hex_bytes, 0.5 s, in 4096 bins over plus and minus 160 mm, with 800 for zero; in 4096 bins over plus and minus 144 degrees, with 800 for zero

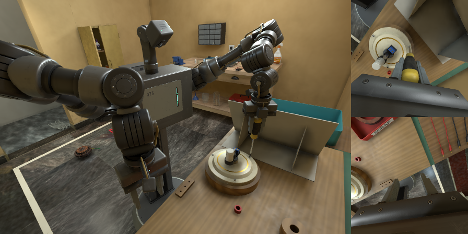R -97 387 288, 0 100 -1, -82 0 -57, 56. L 302 404 589, 0 100 0, 99 0 -11, 29. Base. Camera 634, -3 48 88, 100 7 0

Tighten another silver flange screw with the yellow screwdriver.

8008008008008008007E87FF7ED8847FF7FF938FFF800800800
